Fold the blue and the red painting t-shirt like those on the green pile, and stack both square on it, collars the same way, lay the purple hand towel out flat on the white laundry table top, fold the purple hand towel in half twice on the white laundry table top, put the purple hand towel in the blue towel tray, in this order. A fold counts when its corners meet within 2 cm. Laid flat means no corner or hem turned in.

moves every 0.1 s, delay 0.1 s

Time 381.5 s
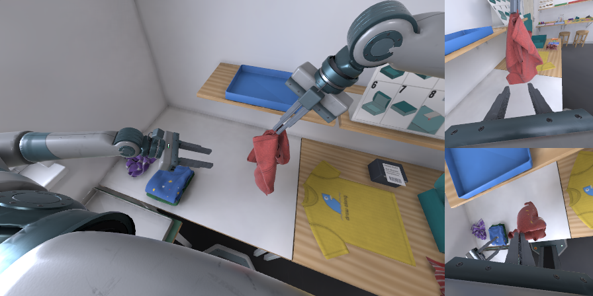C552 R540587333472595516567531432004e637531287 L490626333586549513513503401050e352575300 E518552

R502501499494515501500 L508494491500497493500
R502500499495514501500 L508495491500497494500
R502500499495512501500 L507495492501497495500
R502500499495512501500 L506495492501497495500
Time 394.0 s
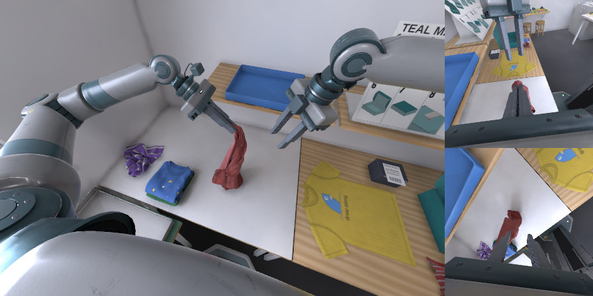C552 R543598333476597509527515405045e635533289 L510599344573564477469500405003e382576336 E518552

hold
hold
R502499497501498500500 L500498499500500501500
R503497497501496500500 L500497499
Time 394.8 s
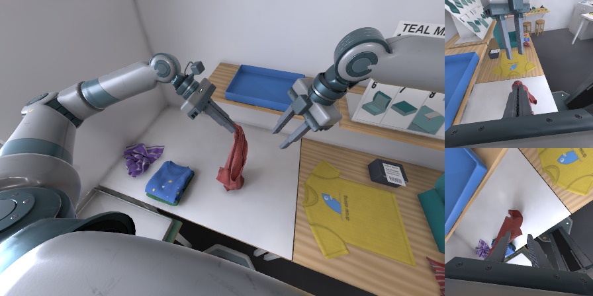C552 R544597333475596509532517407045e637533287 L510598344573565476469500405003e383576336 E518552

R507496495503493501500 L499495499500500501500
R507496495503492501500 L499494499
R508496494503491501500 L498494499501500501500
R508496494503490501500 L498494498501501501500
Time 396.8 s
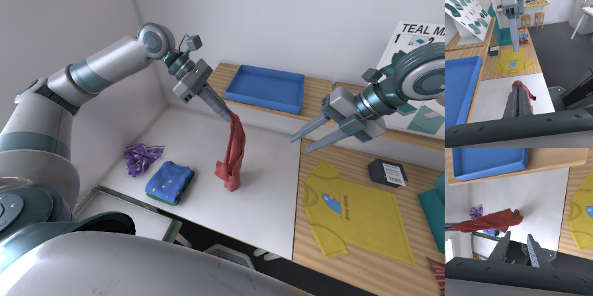C552 R557595325461590517583543465045e653543266 L506585344567570478469500405003e384567339 E518552

R506512494514480500500 L498486498501500503500e504488505
R505513495514480500500 L498486498
R505515495514480500500 L498486498501500502500
R504515495514479500500 L498486498501500502500
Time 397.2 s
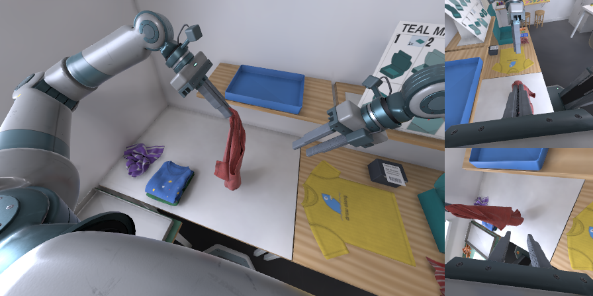C552 R559599324455587521588547492045e657549259 L506581344565572479469500405003e385564340 E518552

R503516495514479500500 L498486497
R503516496514479500500 L499486497500501502500
R502516496514480500500 L499486497
R501516497514480500500 L500486498
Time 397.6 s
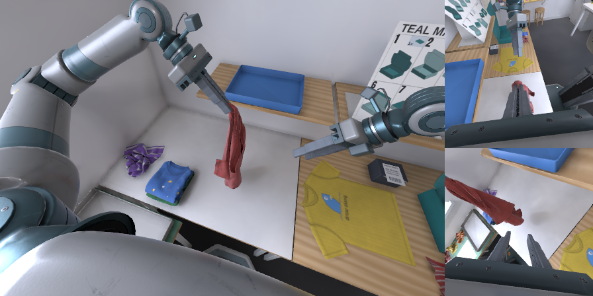C552 R561605323450583523586546521045e659555253 L505577343564574479469500405003e386561342 E518552

R501516497513480500500 L500487497
R499515498513481500500 L500487497
R499513499514483501500 L500487497
R498513499516485501500 L500487497
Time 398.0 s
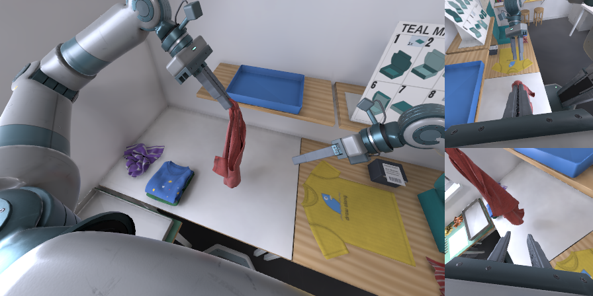C552 R561611322444579523578541547045e661561248 L505573343563574478468499405003e387559343 E518552

R498513500516486501500 L500487497
R497513500516487501500 L500488496
R497512500515487501500e501509491 L500489496
R497511500515488500500 L500489497
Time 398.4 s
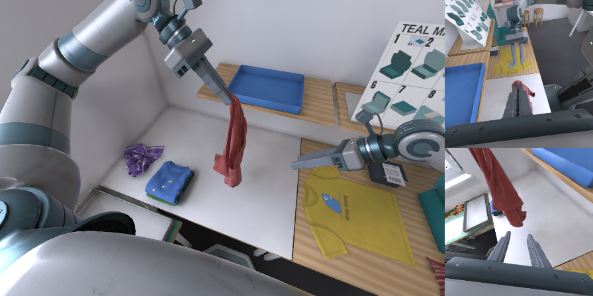C552 R560615323438574527567532567045e661566243 L505569342563574478468499405003e388557343 E518552

R497511500514488500500 L500489497
R497511500513489501500 L501490497
R497511500512490501500 L501491497
R497510500511491501500 L501491497
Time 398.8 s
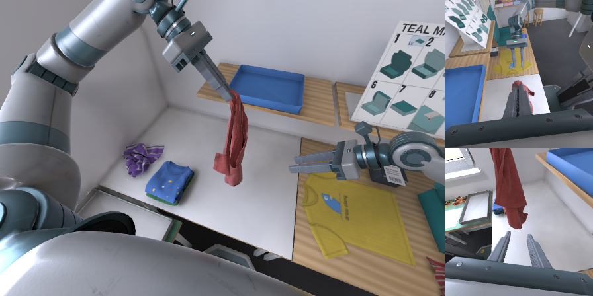C552 R559619323434569530557520580045e662568240 L506565342563574478468499405003e389555344 E518552

R497509500511492500500 L501491497
R497508500510492500500 L500492497
R496508500509492500500 L500493497
R496507500508493501500 L500493498
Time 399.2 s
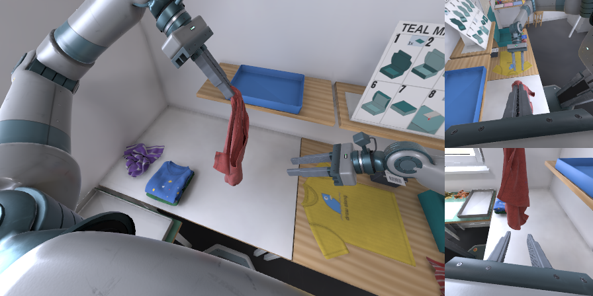C552 R559623323430565531548510587045e661572238 L506563341563574478468499405003e390553345 E518552

R496507499508494501500 L500494498
R497507499508494501500 L500494498
R497506499507494500500 L500495497
R497505499506495500500 L501495497
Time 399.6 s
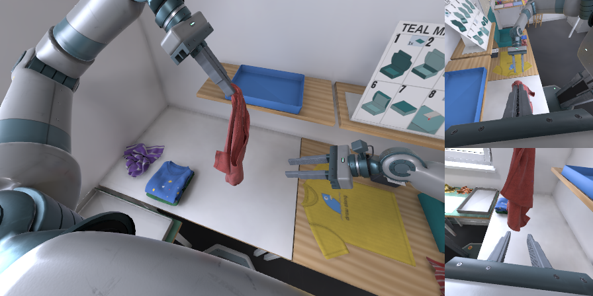C552 R558625323427561531541502591045e661575237 L506561341563574478468499405003e391553345 E518552

R497505500506495500500 L500495498
R497505500505496500500 L500495498
R497505500505496500500 L500495498
R498504499505496500500 L500496498
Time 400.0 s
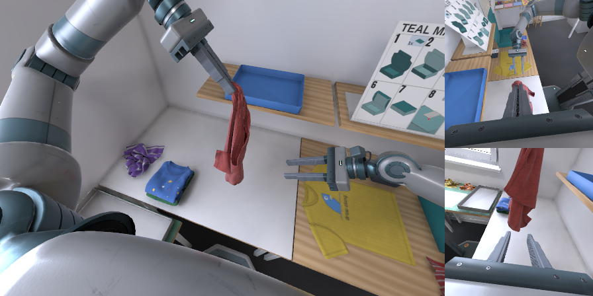C552 R557627324425559531535495594045e661577237 L507559341563574478468499405003e391552345 E518552

R498503499 L500497498
hold
hold
hold
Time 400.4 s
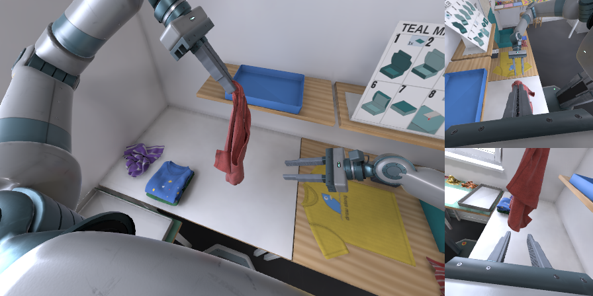C552 R556629324424557531532491594045e660578237 L507559340563574478468499405003e391551346 E518552

hold
hold
R499499499
R498499499
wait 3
R498497499500501500505 L499499499500498500500
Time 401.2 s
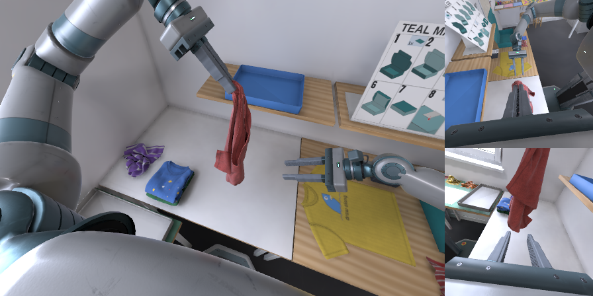C552 R556629324424557531532491594045e660578237 L507559340563574478468499405003e392551346 E518552

R498496500 L499499500500495501500e498494498
R497495500500502500500 L499499501500493501500
R497494501499503500500 L500499501500492501500
R496493501499504500500 L500500501500491502500
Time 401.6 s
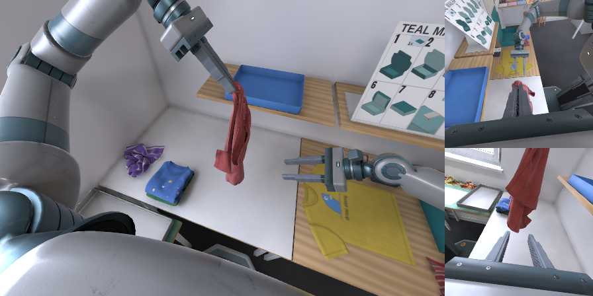C552 R555628324424557532533491594050e660578238 L507559341564575482473499404003e391550345 E518552

R496492502499504500500 L500500502500490502500
R495491502499505500500 L500500503500488502500
R495490502499505500500 L500500504500485502500
R494489502499506500500 L501500504499483503500
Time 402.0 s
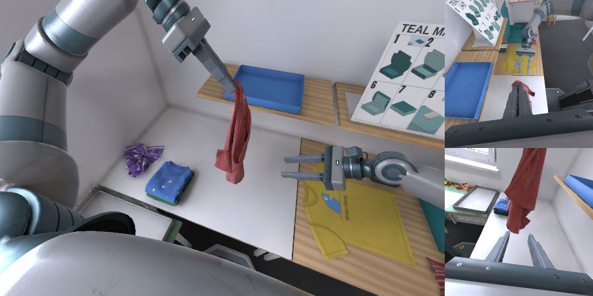C552 R554626325426558535538493592050e660577238 L507559342564577489486498401003e390548345 E518552

R493488503499507500500 L500500505499481503500
R492487504498508500500 L501500506499480504500
R492486504498508500500e500493510 L500501506499478504500
R492485504498509500500e499494511 L500500506500477504500
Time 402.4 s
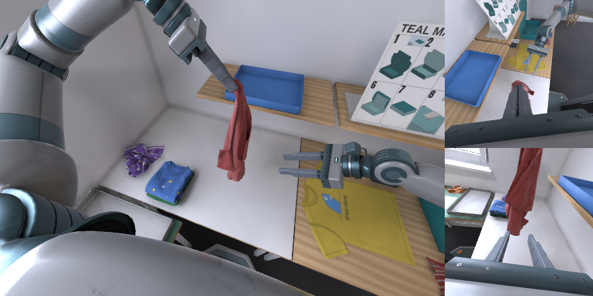C552 R552622327429558540545495589050e660576240 L507560344561579502508497400003e390544345 E518552

R493484504498509500500 L500501506500477504500
R492484504498509500500 L499500506499477504500
R492484504498509500500 L499500506499477504500
R492486504498508500500 L499500506499478504500
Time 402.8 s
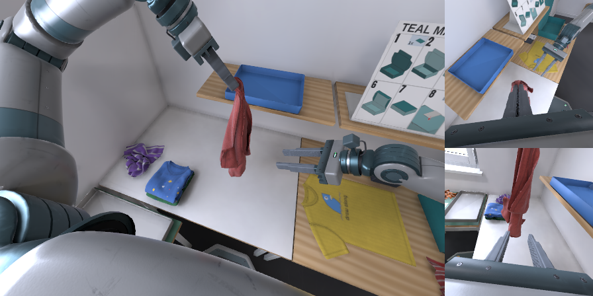C552 R550616328434560545554497584050e660574243 L507560347555582517534497406003e393539346 E518552

R493487504498508500500 L499500505500479504500e516479505
R494488504499507500500 L499500505500481504500e517481505
R494488503499507500500 L499500504500482503500
R494489502499506500500 L499500502499485503500
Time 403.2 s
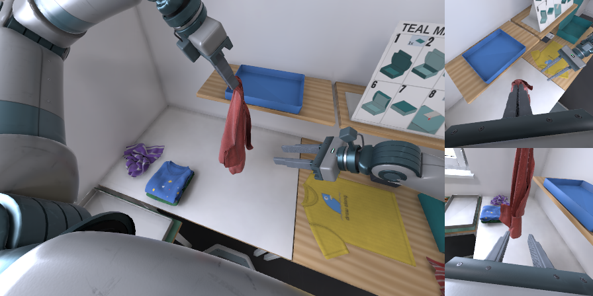C552 R548612330438561550562498579050e659575247 L507560349545584529556498417003e398532347 E518552

R495491502499505500500 L499500502499487502500
R496492502499504500500 L498500502500489502500
R496493501500504500500 L498500501500490502500
R497494500500503500500 L498499501500492502500
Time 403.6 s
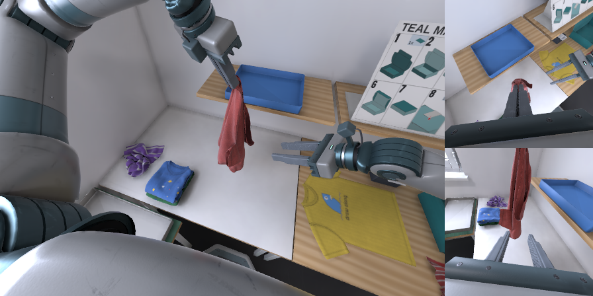C552 R546609331441561553566500575050e657575250 L507561350538586534568499426003e403528349 E518552

R497495500500502500500 L499499500500493501500
hold
R499498500500501500500
R499499499 L499499499500499500500
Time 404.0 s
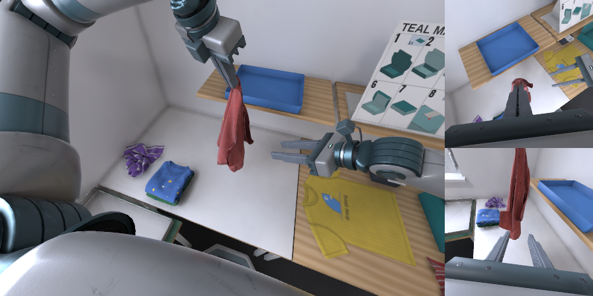C552 R545608331442561554568500573050e657575252 L507561351535586537573500431003e406526349 E518552

hold
hold
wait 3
R497499501500500500494
R494499503
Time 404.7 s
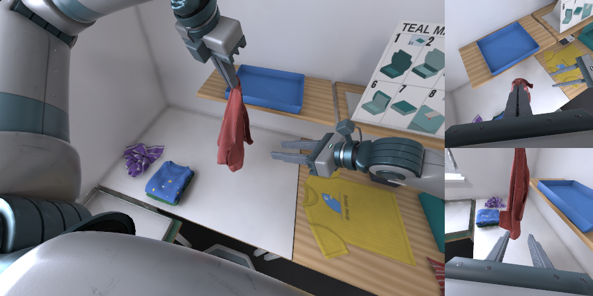C552 R545608331442561554568500573050e657576252 L507561351534586537573500432003e406526349 E518552

R492499505
R490500506
R488501508
R486501510
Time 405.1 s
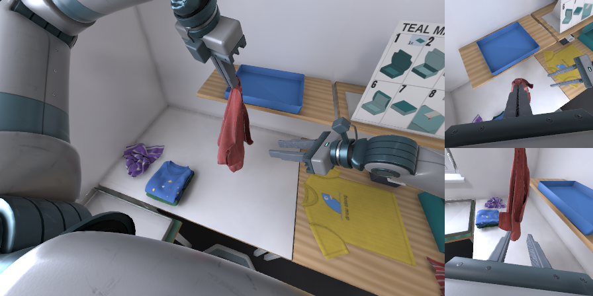C552 R543608333442561554568500573044e655576255 L507561351534586537573500432003e406526349 E518552

R483502512
R481503514
R479505515
R479506516
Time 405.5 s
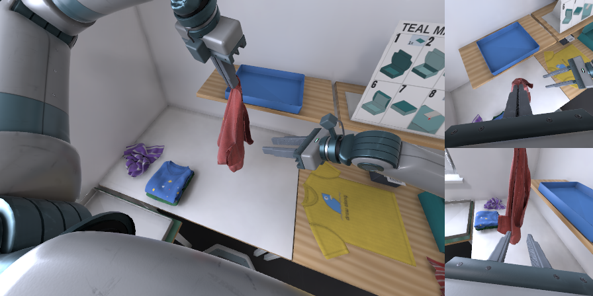C552 R538609337442561554568500573044e652579262 L507561351534586537573500432003e406526349 E518552

R479507516
R480508516
R481510514500500500500
R483511513
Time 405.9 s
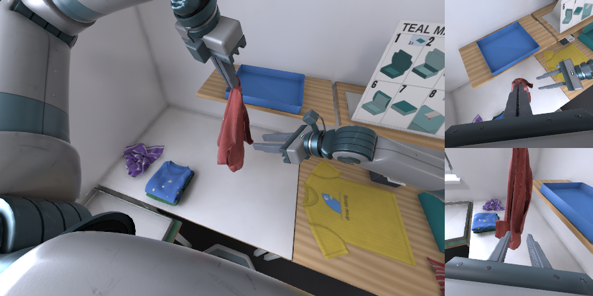C552 R531612343442561554568500573044e646583270 L507561350534586537573500432003e406526349 E518552

R485512511e487507515
R488512510e489506512
R490511508e490506509
R493509507e492507506
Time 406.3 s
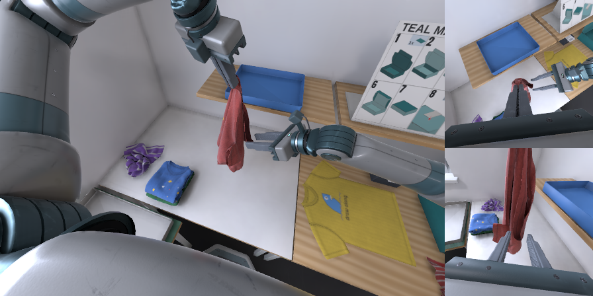C552 R526616347442562554568500573044e641586275 L507561350534586537573500432003e406526349 E518552

R494508505
R495506503
R497504502
hold
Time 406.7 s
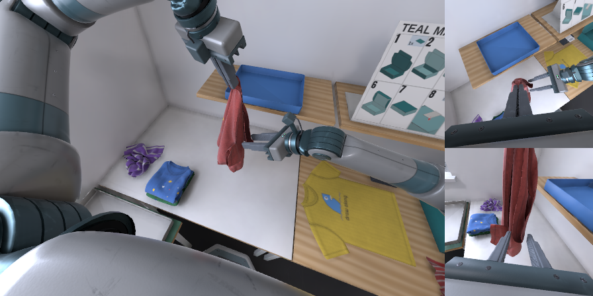C552 R524619350442561554568500573044e639588277 L507561350534586537573500432003e406526349 E518552

hold
hold
R500499498500500500460
R499499498500500500460
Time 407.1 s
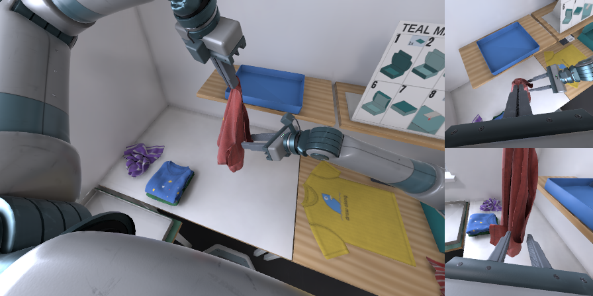C552 R524620350442561554568500573044e638589277 L507561350534586537573500432003e406526349 E518552

R499499498500500500473
hold
R500499499
hold
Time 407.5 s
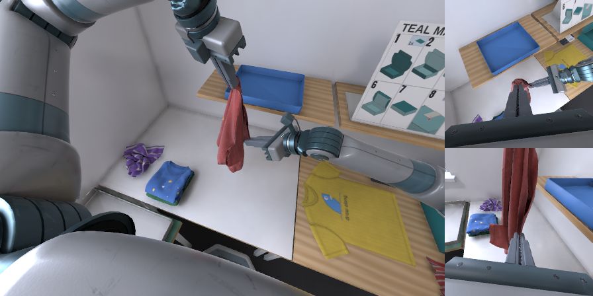C552 R524620350442562554568500573003e638589277 L507561350534586537573500432003e406526349 E518552

hold
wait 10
R503498497500499499500 L499500499500502501500
R507497495499498497500 L498501499500504501500
R511496494499498496500 L497501500499506501500
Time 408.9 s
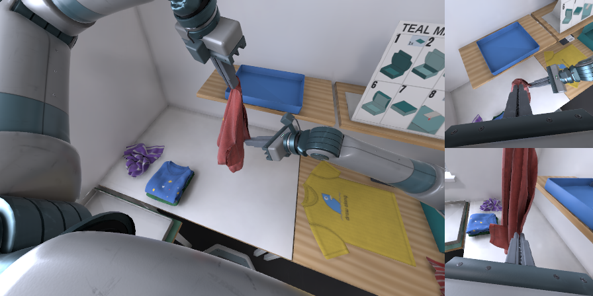C552 R524620350442562554568500573003e638589277 L507561350534586537573500431003e406526349 E518552

R513496493498497495500 L496501500499508501500
R514495492498497495500 L494502500499509502500
R516493491497496494500 L494503500499511502500
R520492489497495492500 L493504500499512503500
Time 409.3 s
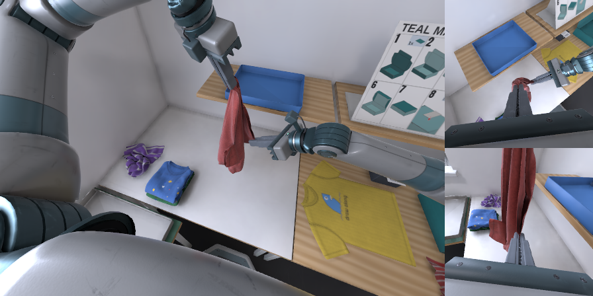C552 R528619348444565551566498575003e641584276 L506562351536587533567501425003e403528349 E518552

R523489488497494491500 L493505501498514503500
R525486487496493490500 L492506500498517503500
R527484486496492489500 L492507501498519504500
R528481485495492488500 L491508500498521504500
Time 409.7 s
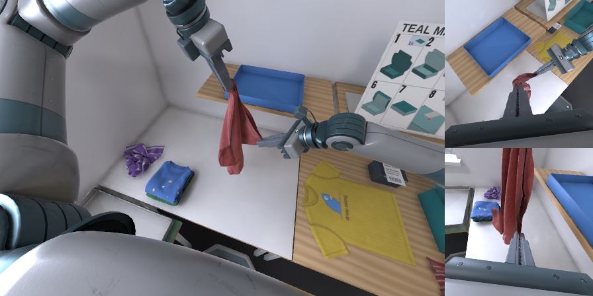C552 R535616345447572545561495579003e645575275 L503564351537589525554501416003e400532348 E518552

R529478484495491487500 L491510499498522505500
R528475484494491486500 L493510498498523505500
R528473484494491485500 L494511498499523505500
R526471484494492485500 L495511498500523505500
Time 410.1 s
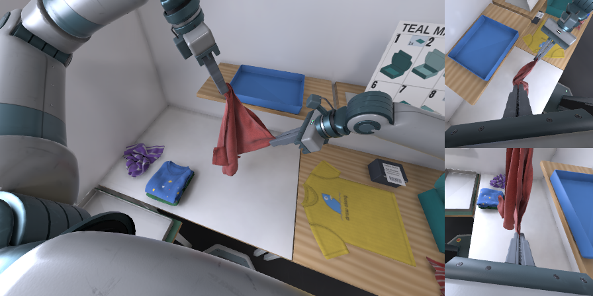C552 R545609340455581536552491585003e649562273 L501567352537592513531501405003e397536347 E518552

R525469484493493485500 L496512498502522506500
R522466485493494486500e497461506 L496512498503521506500
R521465486493494487500e494462507 L497512498504520506500
R518465488494495488500e493464507 L497512498504519505500
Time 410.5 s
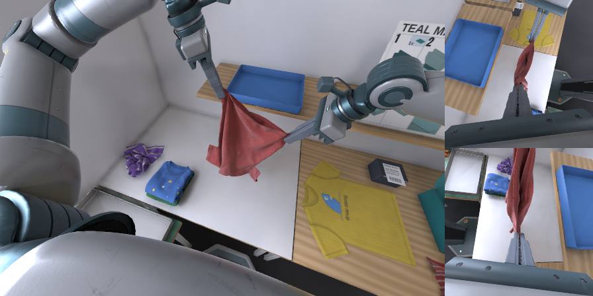C552 R553599335466590527543489590003e649549274 L499571351534594505505503400003e398540348 E518552

R515468489494495489500e492467507 L498511497504517504500
R513470491495496490500e492472507 L498509498503515504500
R511473491496496491500 L498508498503513503500
R509476493497497493500 L498507498502511503500
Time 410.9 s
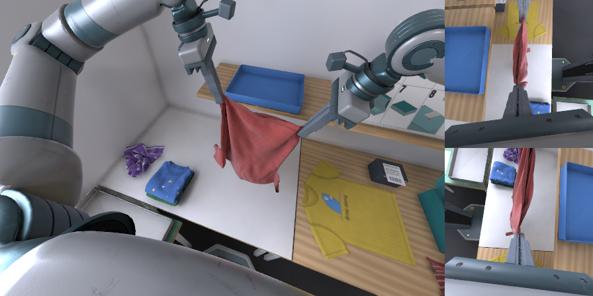C552 R559588332477595519536490593003e646537276 L498575351529596502484507401003e400541349 E518552

R507479493497498494500 L499506498502509502500
R505482494497498495500 L499505498502508502500
R504484495498498496500 L499504498501507502500
R503489497
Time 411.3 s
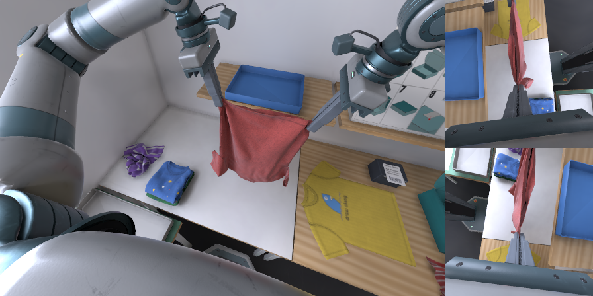C552 R562581330484598515533491594003e644531277 L498578351527596501473508404003e401543350 E518552

R501494498500499498500
hold
R500499498
R500499498500500500500
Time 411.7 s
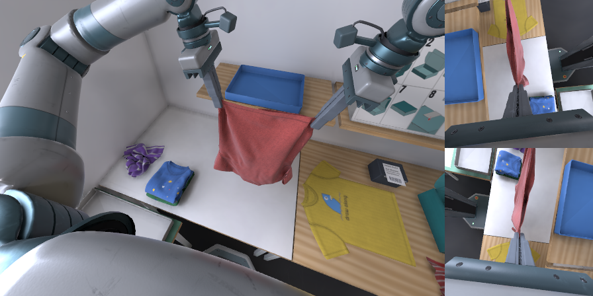C552 R563578329486598514531491595003e643529278 L498579351525597500469508405003e401543350 E518552

hold
hold
hold
hold
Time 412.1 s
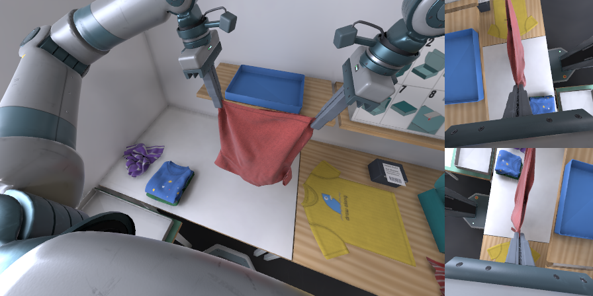C552 R563578329486598514531491595003e643529278 L498579351525597500469508405003e401543350 E518552

hold
hold
hold
hold
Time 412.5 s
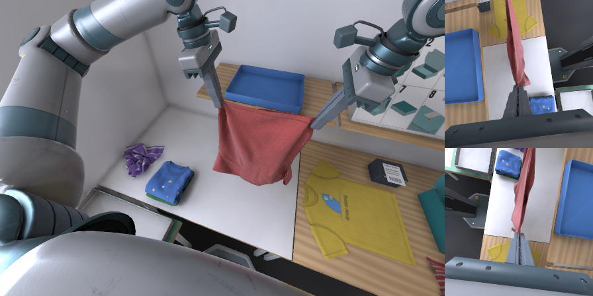C552 R563578329486598514531491595003e643529278 L498579351525597500469508405003e401543350 E518552

hold
hold
hold
hold
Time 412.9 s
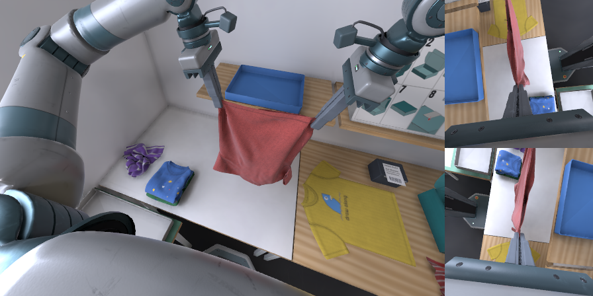C552 R563578329486598514531491595003e643529278 L498579351525597500469508405003e401543350 E518552

hold
hold
hold
hold
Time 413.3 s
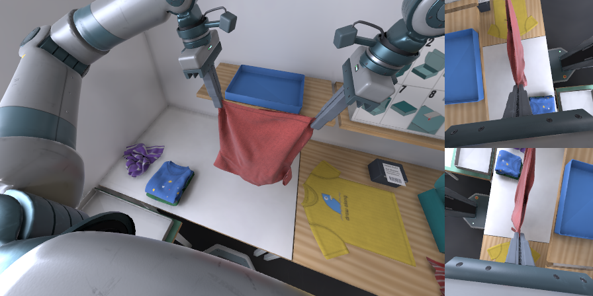C552 R563578329486598514531491595003e643529278 L498579351525597500469508405003e401543350 E518552

hold
hold
hold
hold
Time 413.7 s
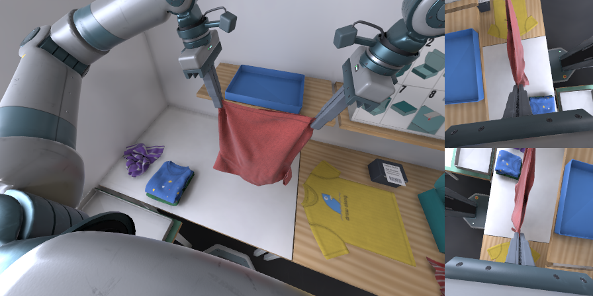C552 R563578329486598514531491595003e643529278 L498579351525597500469508405003e401543350 E518552

hold
R499499497499500501500 L499499497
R498499496 L497499495499501500500
R498499494498500501500 L496499494498501501500
